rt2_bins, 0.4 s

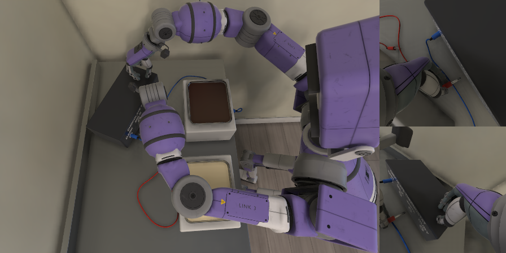R 703 -106 116, -5 7 -100, 91 42 -2, 19, tips 15 30 124, 24 64 125, 6 64 125, -10 40 66. L 596 -20 45, 3 -67 -74, 0 -74 67, 6, tips 14 -35 124, 23 -57 126, 5 -54 125, -10 -42 56. Base. Camera 397 280 749, 10 -36 -93, -94 -33 3

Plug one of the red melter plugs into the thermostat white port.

0 128 128 123 127 128 128 203 128 128 128 128 128 128 128 128 128 128 128 128 141 128 128 128 128 128 255 128 128 128 128 128 128 128 128 128 128 128 128 128 128 128
